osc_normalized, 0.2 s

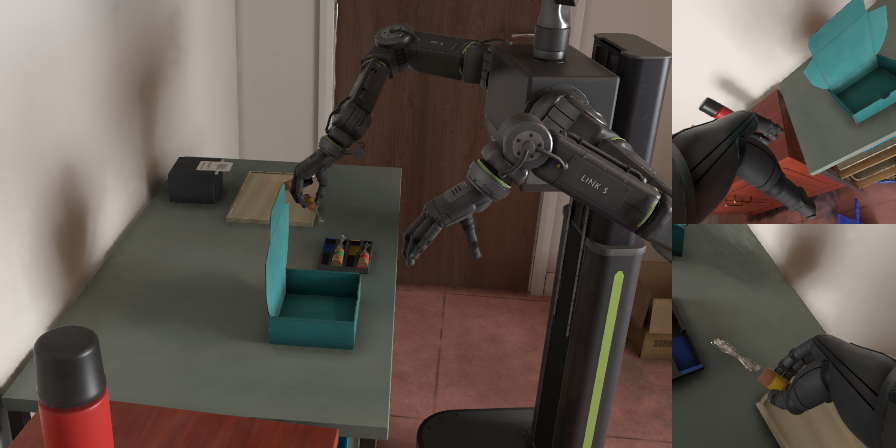R 494 -171 68, 0 0 -100, 98 21 0, 16, tips 13 25 104, 20 53 106, 5 54 105, -9 35 47, -18 35 43. L 335 460 254, 0 0 -100, -100 0 0, 81, tips 13 10 103, 18 -89 104, 3 -90 105, -11 -90 102, -24 -88 86. Base. Camera 587 1511 787, -8 -91 -42, -100 8 2

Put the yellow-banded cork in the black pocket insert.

[-0.089, 0.125, -0.015, 0.005, 0.004, -0.098, 0.98, 0.000, 0.000, 0.000, 0.000, 0.000, 0.000, 0.000, 0.000, 0.000, 0.000, 0.000, 0.000, 0.000, 0.000, 0.000, 0.000, 0.000, 0.000, 0.000, 0.000, 0.000, -1.00, 0.000, 0.000, 0.000, 0.000, 0.000, 0.000, 0.000, 0.000, 0.000, 0.000, 0.000, 0.000, 0.000, 0.000, 0.000, 0.000, 0.000, 0.000]
